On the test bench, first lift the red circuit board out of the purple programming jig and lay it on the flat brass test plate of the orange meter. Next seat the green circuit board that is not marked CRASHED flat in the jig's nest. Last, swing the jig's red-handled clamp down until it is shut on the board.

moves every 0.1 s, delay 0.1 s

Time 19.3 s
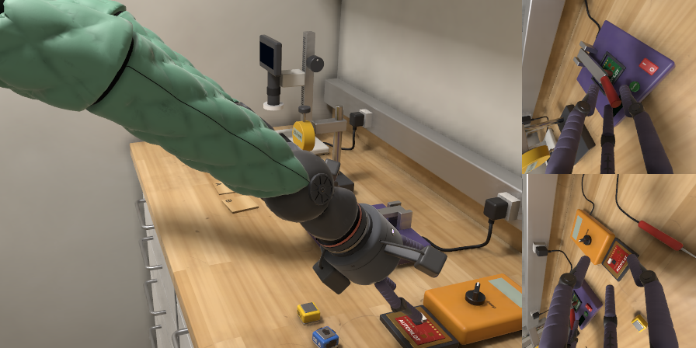C524 R548607398564573526493539408058e441515353 L532612465570568522493537407034e415525462

hold
L492492498500500500528
L484484496
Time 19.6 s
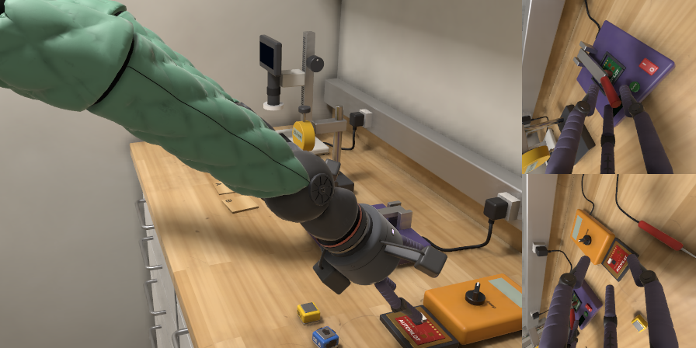C524 R548607398564573526493539408058e441515353 L532612465570568522493537407034e415525462

L474474492
L467467490
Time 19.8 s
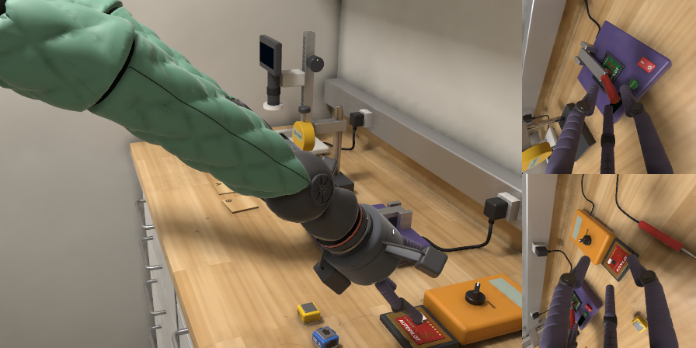C524 R548607398564573526493539408058e441515353 L529610464570568522493537407039e413523462

L463464489
L464465489
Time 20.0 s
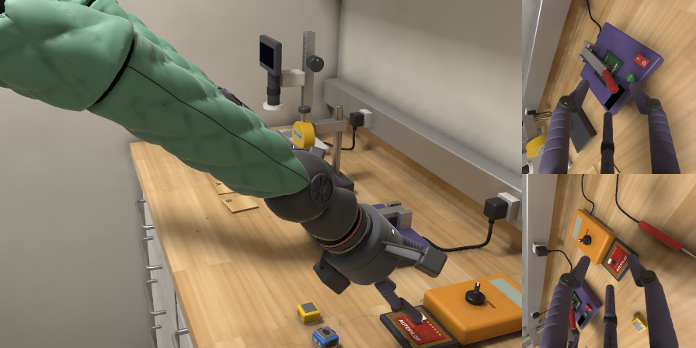C524 R548607398564573526493539408058e441515353 L524605462570568522493537407062e409519462

L468470491
L475476493
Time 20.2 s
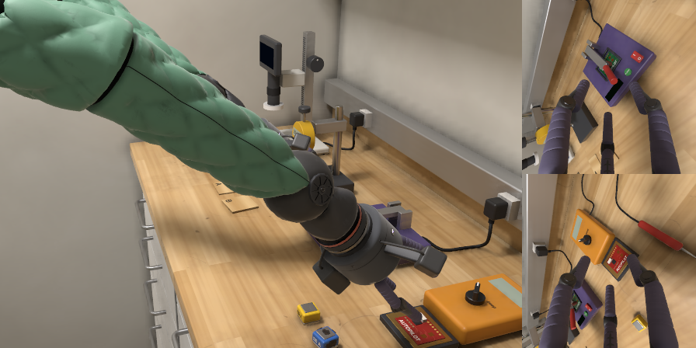C524 R548607398564573526493539408058e441515353 L519599460570568522493537407062e403513462

L484484496
L491491498
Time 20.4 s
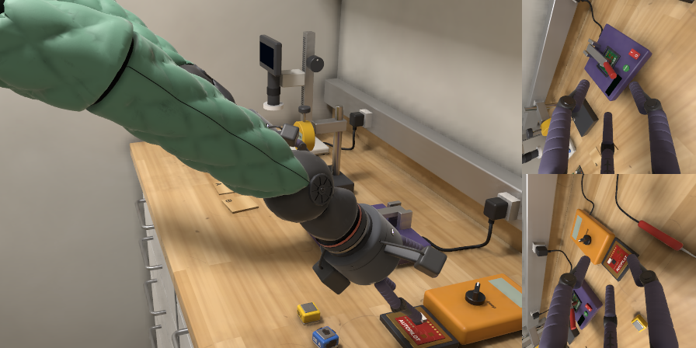C524 R548607398564573526493539408058e441515353 L514595459570568522493537407062e398508462

hold
hold
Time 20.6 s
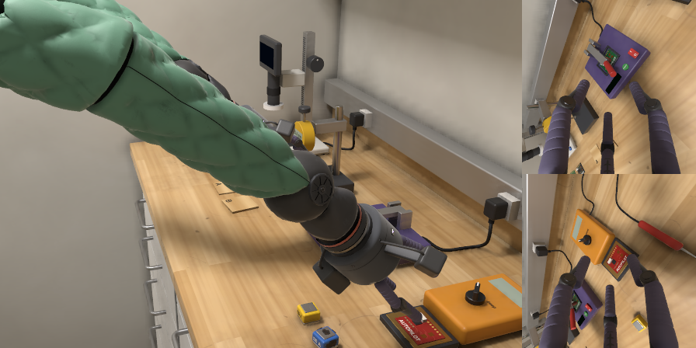C524 R548607398564573526493539408058e441515353 L514594459570568522493537407062e397508462

hold
hold
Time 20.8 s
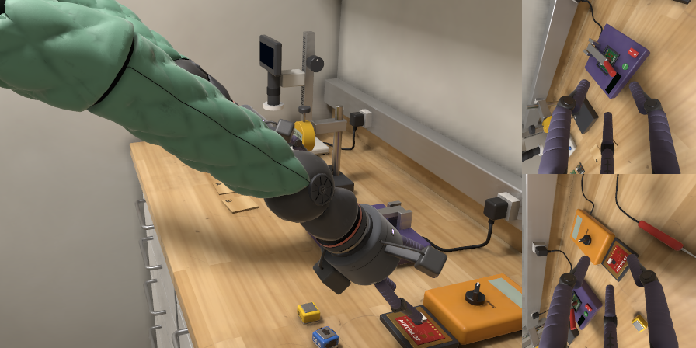C524 R548607398564573526493539408058e441515353 L514594459570568522493537407062e397508462

hold
hold
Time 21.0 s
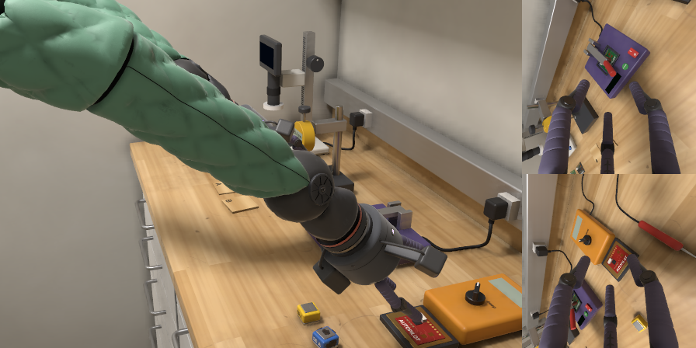C524 R548607398564573526493539408058e441515353 L514594459570568522493537407062e397508462

hold
hold
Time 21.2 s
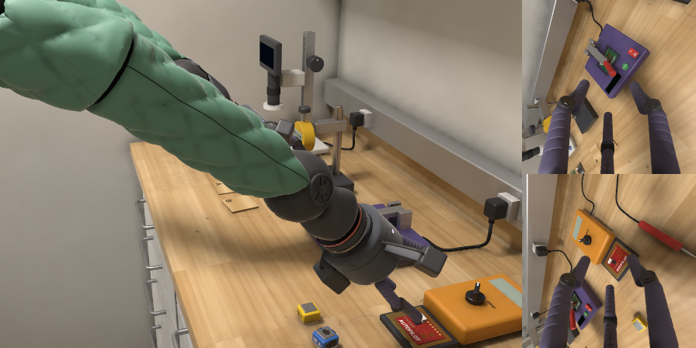C524 R548607398564573526493539408058e441515353 L514594459570568522493537407062e397508462

hold
hold
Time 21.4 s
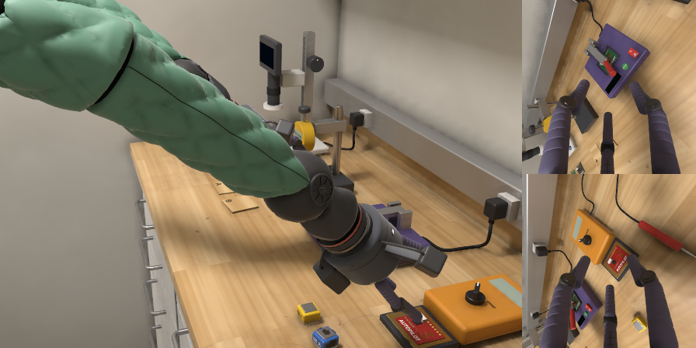C524 R548607398564573526493539408058e441515353 L514594459570568522493537407062e397508462

done
